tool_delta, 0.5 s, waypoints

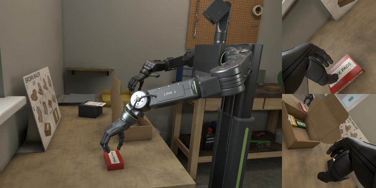R -20 254 1255, -25 96 -13, -57 -25 -78, 49, tips 12 9 104, 18 70 106, 3 70 105, -11 70 102, -23 72 92. L -84 357 697, 0 100 0, 97 0 23, 26, tips 13 -19 104, 18 -57 105, 3 -58 105, -10 -57 102, -23 -70 92. Base. Camera 1221, 1 21 98, 100 -5 0

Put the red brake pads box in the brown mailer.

R500500500500500500501t500500500i500501499m500500500r500499501l500499500 L500500500500500500487t500493500i500508500m500508500r500512500l500509500 B500500500
